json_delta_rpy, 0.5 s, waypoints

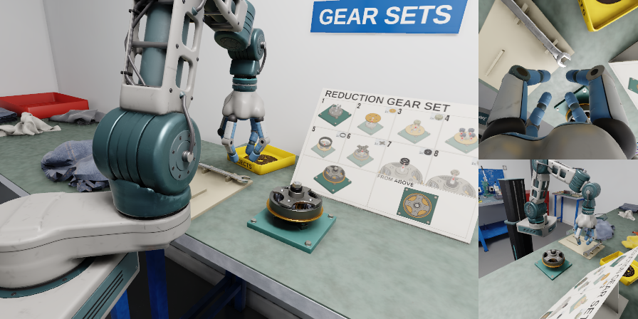R 471 -225 114, 0 -1 -100, -40 -92 1, 46, tips 0 -33 157, 33 0 157, 0 32 158, -33 0 158. Base. Camera -241 -349 371, 92 17 -36, 20 -98 4

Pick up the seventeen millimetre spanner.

{"arm": {"position": {"x": 68.8, "y": 81.0, "z": -24.0}, "rotation": {"roll": 0.2, "pitch": -0.2, "yaw": 41.8}, "thumb": {"thumb_x": 0.0, "thumb_y": -0.1, "thumb_z": 0.0}, "index": {"index_x": 0.2, "index_y": 0.0, "index_z": 0.0}, "middle": {"middle_x": 0.0, "middle_y": -0.1, "middle_z": 0.1}, "ring": {"ring_x": -0.1, "ring_y": 0.0, "ring_z": -0.1}}}
